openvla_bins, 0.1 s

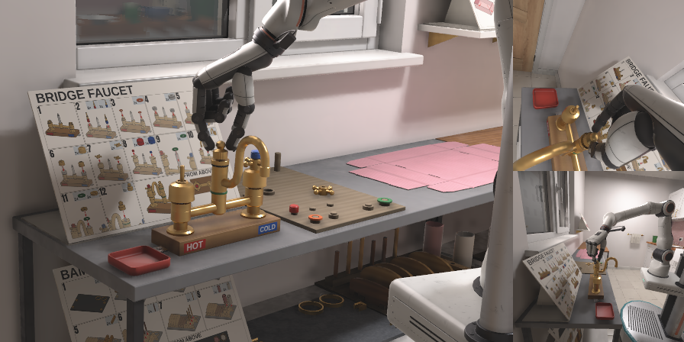R -68 -58 1616, -5 97 25, -100 -6 5, 6, tips 17 47 177, 26 86 178, 9 62 102, -14 58 91, -31 57 81. Base. Camera 559, 4 -96 -26

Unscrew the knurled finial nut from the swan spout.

128 128 128 128 128 128 17 128 128 128 127 128 128 128 128 128 128 128 128 128 128 129 128 128 128
